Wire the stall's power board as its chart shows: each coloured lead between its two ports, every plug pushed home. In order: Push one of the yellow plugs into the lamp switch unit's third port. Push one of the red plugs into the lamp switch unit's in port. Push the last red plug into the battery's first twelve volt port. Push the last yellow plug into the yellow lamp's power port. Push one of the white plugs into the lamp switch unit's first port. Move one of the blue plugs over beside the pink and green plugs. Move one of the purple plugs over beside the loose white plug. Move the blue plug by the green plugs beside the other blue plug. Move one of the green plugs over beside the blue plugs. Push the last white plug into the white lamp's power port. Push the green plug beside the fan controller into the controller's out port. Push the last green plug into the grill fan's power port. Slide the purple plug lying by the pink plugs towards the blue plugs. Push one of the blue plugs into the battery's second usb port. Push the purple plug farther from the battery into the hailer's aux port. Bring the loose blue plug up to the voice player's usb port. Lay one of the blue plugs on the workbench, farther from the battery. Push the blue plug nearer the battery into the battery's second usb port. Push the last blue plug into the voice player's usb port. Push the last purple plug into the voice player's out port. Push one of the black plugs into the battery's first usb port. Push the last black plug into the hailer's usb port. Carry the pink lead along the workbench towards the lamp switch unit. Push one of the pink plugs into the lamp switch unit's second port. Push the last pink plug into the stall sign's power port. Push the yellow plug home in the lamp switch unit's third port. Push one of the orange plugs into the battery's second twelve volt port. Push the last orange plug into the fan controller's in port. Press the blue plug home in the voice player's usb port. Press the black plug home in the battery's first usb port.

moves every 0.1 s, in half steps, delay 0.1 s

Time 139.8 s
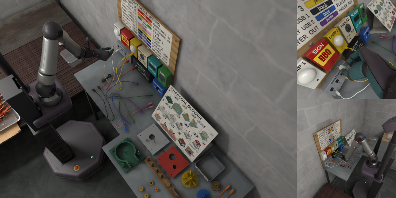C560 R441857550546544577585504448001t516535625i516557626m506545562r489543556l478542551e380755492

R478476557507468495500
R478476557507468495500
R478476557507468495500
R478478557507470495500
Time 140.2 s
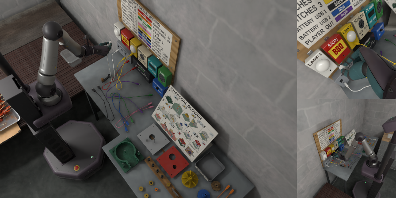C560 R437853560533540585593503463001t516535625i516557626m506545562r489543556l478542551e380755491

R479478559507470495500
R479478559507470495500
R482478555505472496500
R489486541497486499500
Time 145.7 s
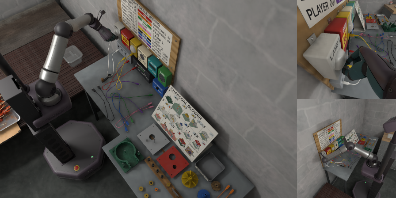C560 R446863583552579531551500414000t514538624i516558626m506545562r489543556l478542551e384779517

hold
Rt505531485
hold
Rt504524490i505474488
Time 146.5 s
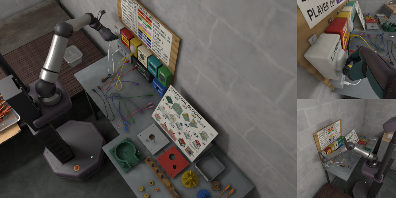C560 R447862584552579532551500414000t512537624i516560626m506545562r489543556l478542551e384779517

R483480481t502493500i499506499m500499505r500498504l501498503
R470462469i499504500m500499504l500499503
R459456443i500501500m500499507r500498507l501498505
R459464417500502500500t500500501m500500504r500500504l500499503e471432447
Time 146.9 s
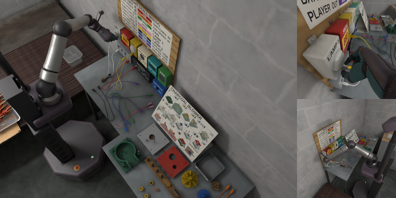C560 R445861582551579535558499418010t515530624i515565625m506544566r490541559l478541553e383774513

R475490389500506500500m500501504r500500504e478438446
R496518372500508500500m500500502l500500502e486452452
R511540361500510500500m500500502r500500502
R519550358500512500500m500500502r500500502l501500502
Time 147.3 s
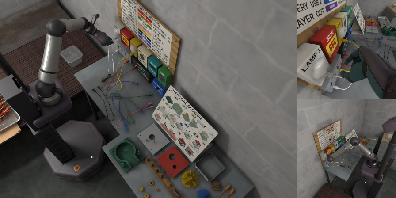C560 R440858567551579535556499417010t515530625i515565625m506544571r490541564l478539557e379764505

R521552357500512500500m500500502
R521554357500512500500m500500502r500499501l501500501
R521554357501512502500
R519554358501512502500
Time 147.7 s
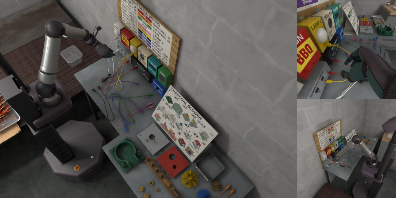C560 R444866545554578532551499414009t515530625i515565625m507544573r490541566l479539559e380760499

R520554355500512500500
R518554356498512501500
R520554355498512501500
R519552358500512500500
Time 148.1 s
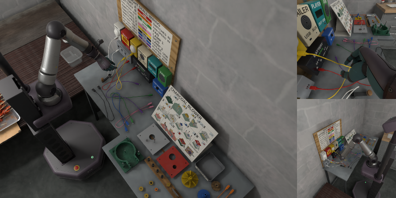C560 R447875523555578528546500411009t515530625i515565625m507544574r490540566l479539559e382759497

R520554355500512500500
R521554357500512500500e535524511
R525554357500514500500e543532515
R535552366501514502500e553538513
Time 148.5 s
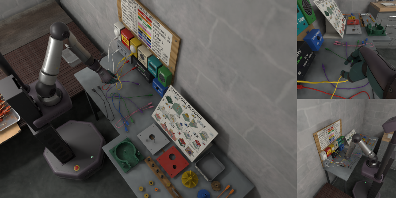C560 R451883501557578525540500409009t515530625i515565625m507544574r490540566l479539559e387761497

R563544396501514502500e563542506
R596534434500514500500
R624522475500514500500
R639512505498512501500
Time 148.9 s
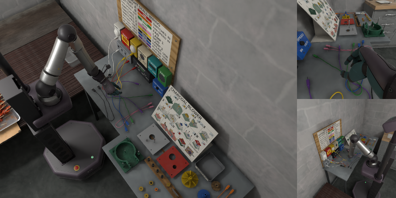C560 R459891484558579521534500406009t515530625i515565625m507544574r490540566l479539559e396767499

R646506522500512500500
R645506531500512500500
R639522527500512500500
R627540519500512500500
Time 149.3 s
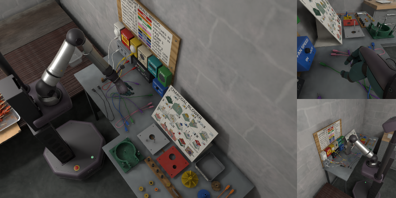C560 R482893486560579516527500404009t515530625i515565625m507544574r490540566l479539559e406774497

R593554505500510500500
R558558498502508499500
R526542494
hold
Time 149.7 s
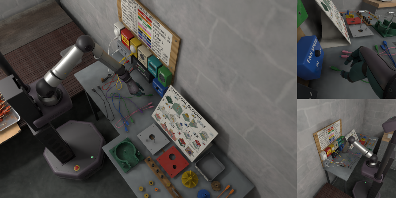C560 R499900488560579512521500402009t515530625i515565625m507544574r490540566l479539559e416785496

hold
hold
hold
hold
hold
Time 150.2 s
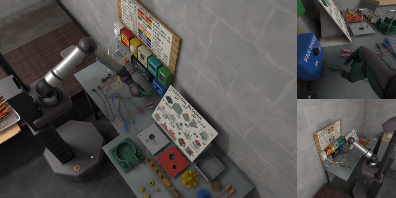C560 R500903487561579513520500402009t515530625i515565625m507544574r490540566l479539559e418788497

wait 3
R516508502500502500500
R533518506
R548528506500504500500
R552534506500504500500
R544536506
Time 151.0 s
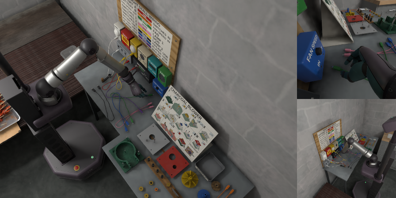C560 R504905488561579512519500402009t515530625i515565625m507544574r490540566l479539559e421792496

R529532503
R516522502
hold
R502504499
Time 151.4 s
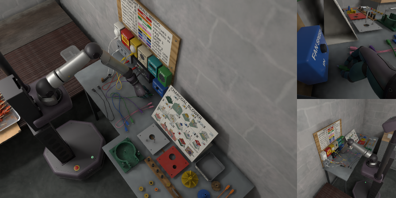C560 R510911489561579511518500402009t515530625i515565625m507544574r490540566l479539559e424799495

Rt500499500
hold
hold
Rt499505500i500496500
hold
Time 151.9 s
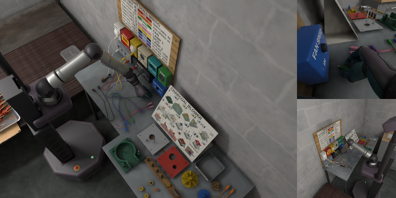C560 R510911489561579511518500402009t516530624i515565625m507544574r490540566l479539559e425799495

Rt499505500i500496500
Rt499506499i500495500
Rt499506499i501496500
Rt499506499
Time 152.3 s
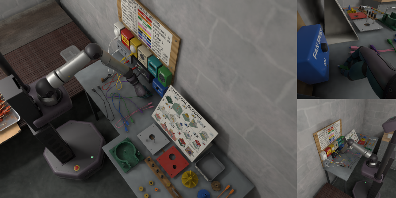C560 R510911489561579511518500402002t516535625i516559626m507544574r490540566l479539559e425799495

Rt499509497i501492497r500500499
Rt501518493i503482493m500500497r500500497l500500498
Rt501525489i504475489
Rm500500497r500500497l501500497
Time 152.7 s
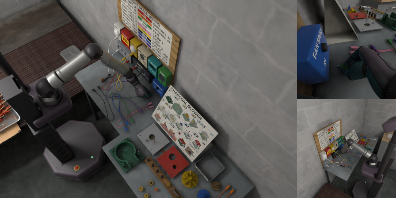C560 R510911489561579511518500402000t517537624i516558625m507544572r490540564l479539558e425799495

Rm500500497r500500497
Rt501524490i502475488m500500497l501501498
Rm500500497r500500497l500500498
hold
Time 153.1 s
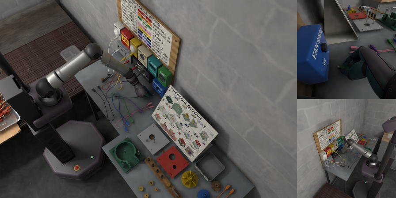C560 R510911489561579511518500402000t517537624i518558626m507544568r490540561l479540555e425800495

Rt502524490m500500497r500501497l500500498
hold
R497490497m500500497r500501498l500501498
R496470495
R500456489500492500500t502521492i502478491m500501498r500501498
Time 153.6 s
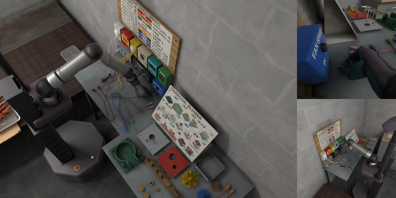C560 R510911489561579511518500402000t517537624i518558626m507544565r490541558l478540552e425799495

R509454481500480500500t502513495i500486494l500501499
R519462473499468498500t502510497i502489496r500501499e487466495
R527474467499462498500i502489496r500502499e490478498
R528482469500458500500e492488501
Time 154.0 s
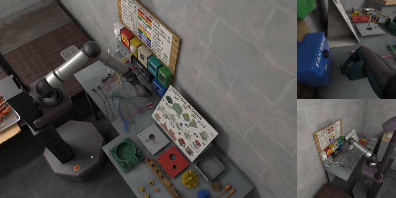C560 R511905487560579516526500403000t517536624i516558625m507545563r490542556l478541551e423793493

R528484469500458500500e498492496
R526486468500460500500
R524488468500462500500
R524492475501466502500
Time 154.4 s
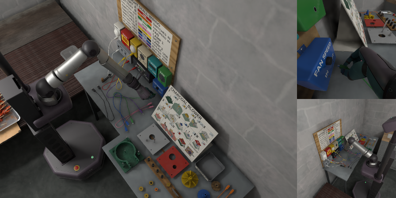C560 R516902483555578529547499412001t517536625i516558625m507545563r490543555l478542551e422791493

R525494487501474502500
R522494495500482500500t500513496i502488496
Rt500512496i502489496
R507496501
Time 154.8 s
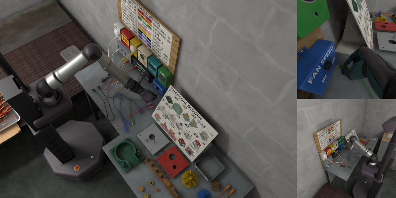C560 R520901480549579537560500420000t517536625i516558625m507545563r490543555l478542551e426790485

hold
hold
R499498498
hold
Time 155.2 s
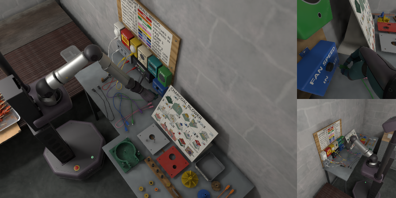C560 R521901481549579538561499421000t517536624i516558625m507545563r490543555l478542551e427790484

hold
hold
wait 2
R502500504501496502500
R508502508501494502500
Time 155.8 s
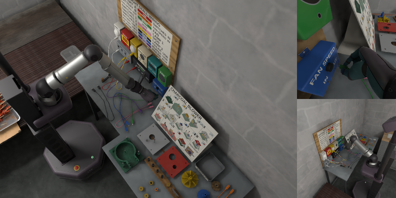C560 R521901481549578538561499421000t517536624i516558625m507545563r490543555l478542551e427790484

R510502509501494502500
R508500510
R506500508498506501500
R503500507498514501500
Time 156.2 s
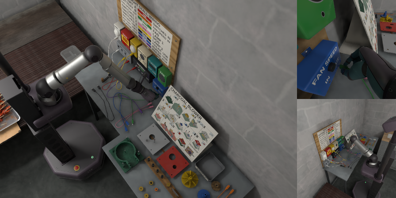C560 R522902482547579539563500423000t516537624i516558625m507545563r490543555l478542551e427790483

R501500508500520500500t502512496i502488496
R505498511500518500500t502515495i502485495e462544592
R505496513t503517494i503483493e469538571
R507496512t504519493i503480492e480530550
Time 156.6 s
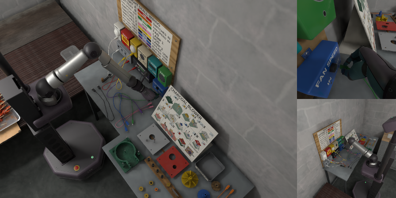C560 R522902482550579535557500418000t515537624i516558625m507545563r490543555l478542551e423795494

Rt505522491i504477490
Rt506524490i505476489
hold
R502500506502500499500
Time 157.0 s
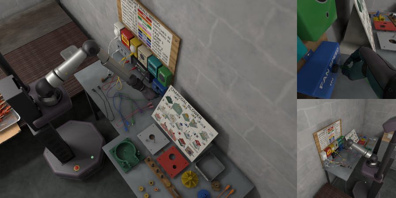C560 R523901483551580533555500416000t515537624i516558625m507545563r490543555l478542551e421798499

hold
hold
hold
R503498507t507527487i506472486e502502499
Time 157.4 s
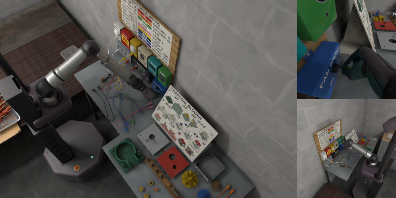C560 R523901483551579533554500416000t515537624i516558625m507545563r490543555l478542551e421798499

R506498510502502499500t507530485i506470484e503502497
R507498512t507530485i506469483e507500491
R507498512502504499500i507469483e509496485
R508498514e509496485
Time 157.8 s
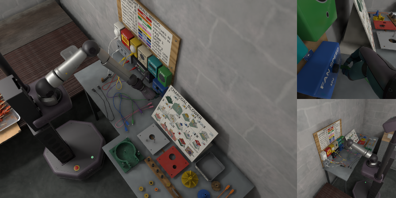C560 R523901483551579533553501416000t514538624i516558625m507545563r490543555l478542551e421798499

R510500513500504500500
R511500515
R511500517
hold
